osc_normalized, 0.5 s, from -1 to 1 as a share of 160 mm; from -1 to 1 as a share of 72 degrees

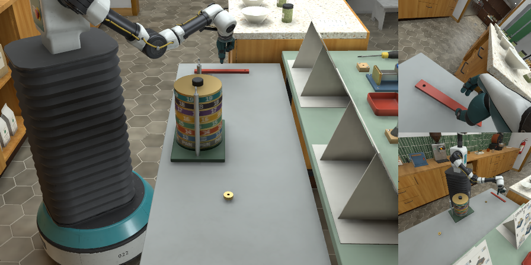R 624 -123 70, 0 0 -100, 57 82 0, 38, tips 15 20 124, 23 73 125, 6 74 126, -10 40 66, -21 39 59. Base. Camera -425 -1685 878, 43 73 -54, 85 -52 -2

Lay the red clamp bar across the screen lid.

[-0.007, 0.003, -0.282, 0.000, 0.000, 0.000, 0.20, 0.000, 0.000, 0.000, 0.000, 0.000, 0.000, 0.000, 0.000, 0.000, 0.000, 0.000, 0.000, 0.000, 0.000, 0.000, 0.000, 0.000, 0.000]
